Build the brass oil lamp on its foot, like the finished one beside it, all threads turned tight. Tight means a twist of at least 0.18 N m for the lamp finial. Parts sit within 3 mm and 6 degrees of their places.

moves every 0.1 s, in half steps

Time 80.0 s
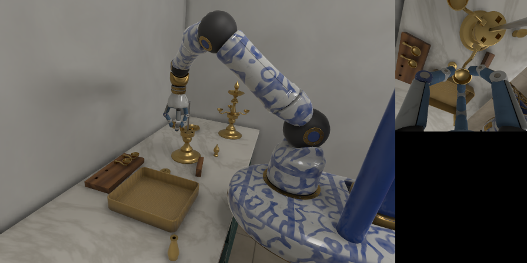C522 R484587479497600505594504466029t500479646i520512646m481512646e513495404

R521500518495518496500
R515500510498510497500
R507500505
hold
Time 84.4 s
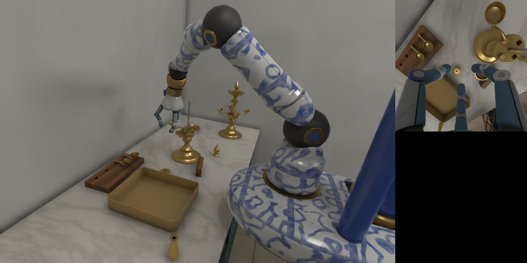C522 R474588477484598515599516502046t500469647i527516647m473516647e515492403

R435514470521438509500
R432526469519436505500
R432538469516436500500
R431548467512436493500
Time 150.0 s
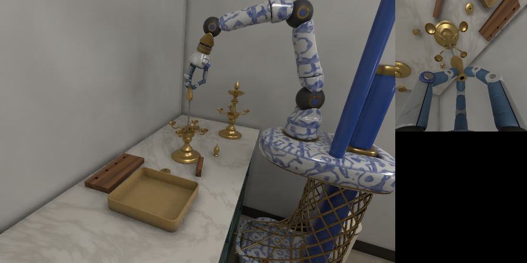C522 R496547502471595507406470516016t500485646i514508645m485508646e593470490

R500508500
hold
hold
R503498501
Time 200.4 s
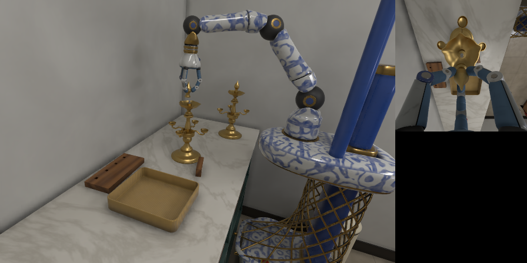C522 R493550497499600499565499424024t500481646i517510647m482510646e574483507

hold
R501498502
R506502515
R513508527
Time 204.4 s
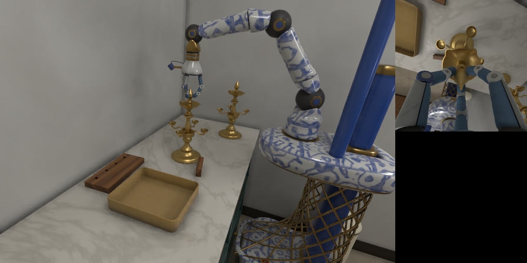C522 R495558502499600499556502583024t500481646i518509647m483510646e574480488

R502498499499612498500
R502498499497610499500
R502498499497602499500
R502498499499566498500
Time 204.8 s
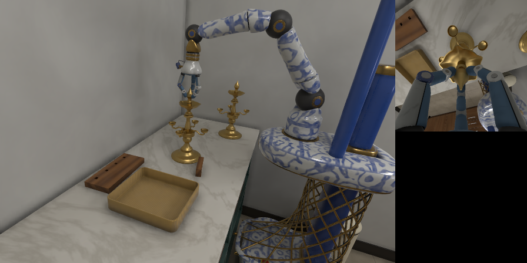C522 R495558503499600498597502523024t500481646i518509647m483510646e574481484

hold
R502498499500504500500
hold
Rt500519490i474487484m523485484
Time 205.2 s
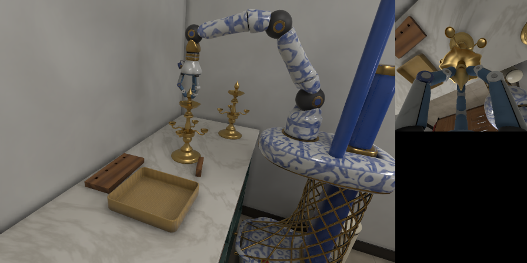C522 R495558503499600499598501517024t500481646i518509647m483510646e573481484

Rt500507497i491495496m509494496
Rt500499500i501500500m500501500
Rt500499500i501501500m499501500
Rt500499500i501501500m499501500
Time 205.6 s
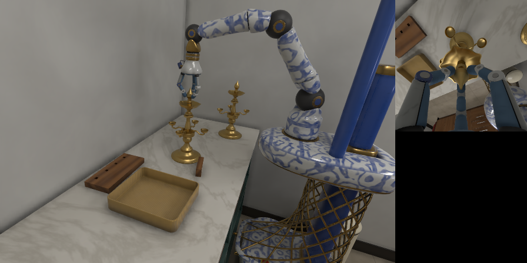C522 R495557502499600499598501518029t500478647i520510647m481511646e574481484

Rt500499500i501501500m498501500
Rt500495500i504503500m495503500
Rt500494499i505504499m496502500
Rt500496500i503503499
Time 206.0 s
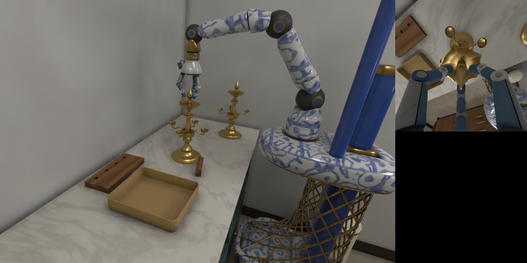C522 R495557502499600498598501518038t500473646i524513647m477513646e574481484

hold
R500500500500492500500m499500500
R500500500500454500500
R501500502501412502500
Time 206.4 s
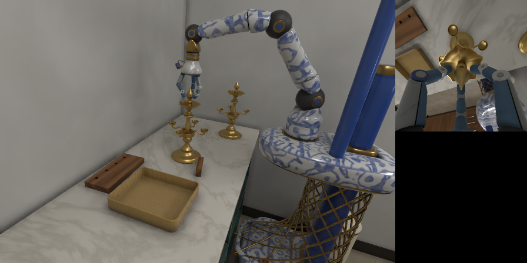C522 R495558502499600498592501539040t500472647i525514646m476514647e574481484

R501500502501392502500
R501498502501388502500
R500498500501388502500
R500500500501386502500
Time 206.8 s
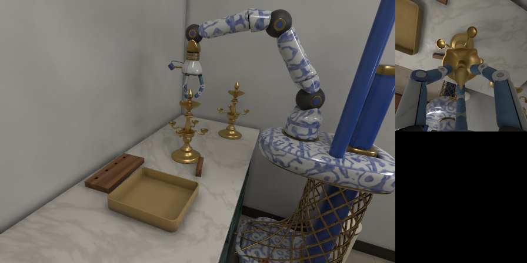C522 R495557502499600499535502594040t500472647i525514646m476514647e575480488

R500500500501386502500
R500500500501386502500
R500500500501386502500
R500500500500386500500
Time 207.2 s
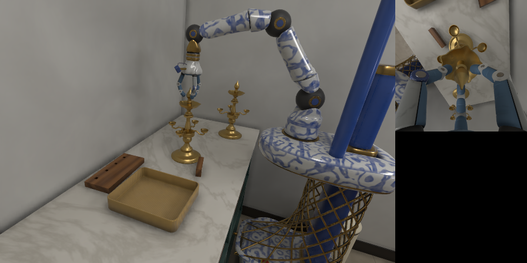C522 R495558502498600499454500589040t500472647i525514646m476514647e575480492

R498498501500386500500
R499498503501386502500
R501500502501386502500
R502500499501388502500
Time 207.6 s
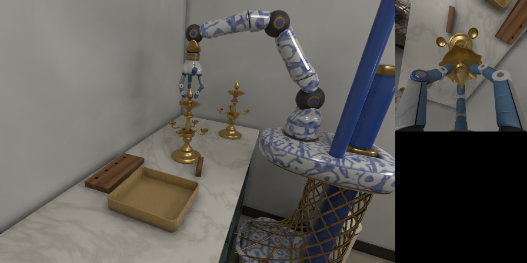C522 R495557503499600499404499526040t500472647i525514646m476514647e575480496

R500500500501388502500
R500500500501386502500
R500500500501384502500
R500500500501386502500
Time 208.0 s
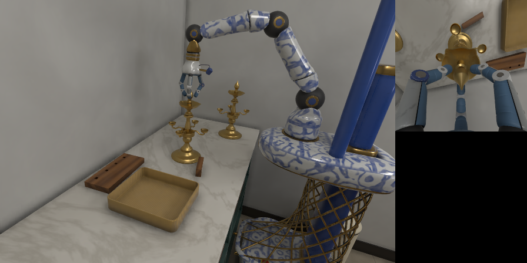C522 R495558502498600498416498446040t500472647i525514646m476514647e576480500

R500500500501388502500
R500500500503388501500
R500498500503386501500
R500498500501386502500
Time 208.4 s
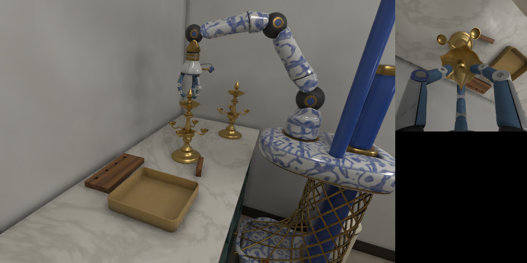C522 R495557502499600499482498402040t500472647i525514646m476514647e576481503

R501500502501386502500
R501500502501388502500
R500500500501386502500
R500500500501386502500t500503500i498499500m502499500
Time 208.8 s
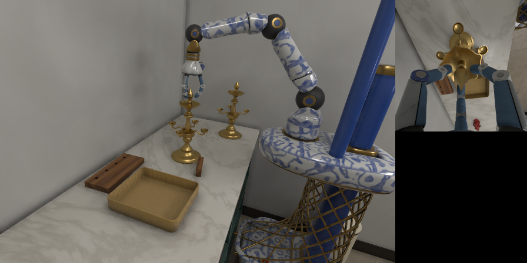C522 R495558502499600498560499420040t500472647i525514646m476514647e576482508

R500500500501386502500t500505500i497498500m504498500
R501498502501394502500t500505500i497498500m504498500
R501500502501432502500t500505500i497498500m504498500
R500500500500474500500t500505500i496498500m504498500
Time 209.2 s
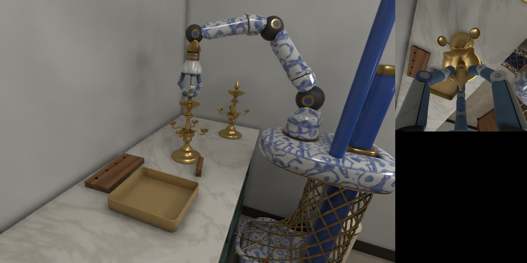C522 R495558503499600498595501469030t500478647i521512646m479511647e576483512

R500500500500496500500t500505500m501500500
Rt500500499i496498501
R502500499500508500500t500499499i496498500
R502500499500544500500t500508497i494496497m509495496
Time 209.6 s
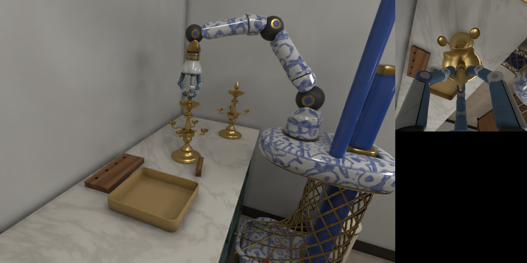C522 R495557502499600498593501464028t500478647i518510647m480512647e576483512

R500500500499584498500t500518493i484491490m520489490
R500500500499604498500t500523489i476488484m526484484
R502500499499608498500t500524488i474487483m527482482
R501500497499608498500t500525486i471485480m529480479
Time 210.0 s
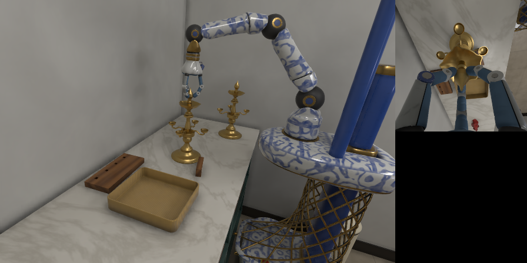C522 R495558503498600498545499411024t500482646i518509646m482512646e576482508

R501500497499608498500t500526485i470485478m530479477
R499500498499610498500
R499500498499610498500m530479478
R499500498497608499500
